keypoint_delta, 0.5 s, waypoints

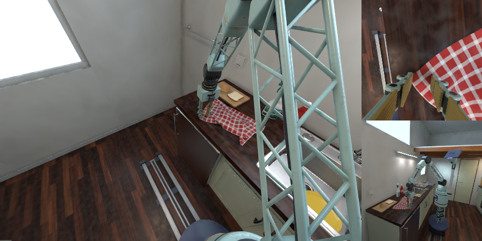R 172 703 683, 0 100 0, 95 0 32, 46. Base. Head 19 48. Camera 907, 0 75 66, 100 0 0

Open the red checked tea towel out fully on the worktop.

R500510499497500500505500503 B500500500
